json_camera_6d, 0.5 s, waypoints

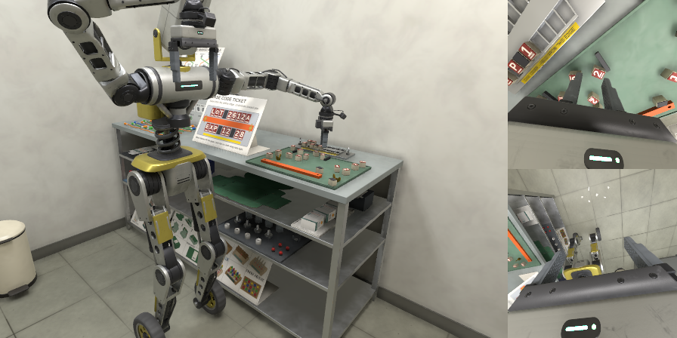R -153 -242 846, -2 94 34, -66 24 -71, 110. L 332 -120 1535, -2 94 34, -2 34 -94, 37. Base. Camera 1326, 2 -94 -34
{"right": {"position": [-0.153, -0.242, 0.846], "rotation": [0.749, 0.237, -0.618, -0.662, 0.238, -0.711], "gripper": 0.110}, "left": {"position": [0.332, -0.120, 1.535], "rotation": [1.000, 0.027, -0.009, -0.017, 0.336, -0.942], "gripper": 0.037}, "base": [0.000, 0.000, 0.000]}

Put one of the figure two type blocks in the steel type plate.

{"right": {"position": [-0.153, -0.242, 0.846], "rotation": [0.749, 0.237, -0.618, -0.662, 0.238, -0.711], "gripper": 0.110}, "left": {"position": [0.329, -0.082, 1.535], "rotation": [0.979, 0.089, -0.181, -0.200, 0.325, -0.924], "gripper": 0.037}, "base": [0.000, 0.000, -0.001]}
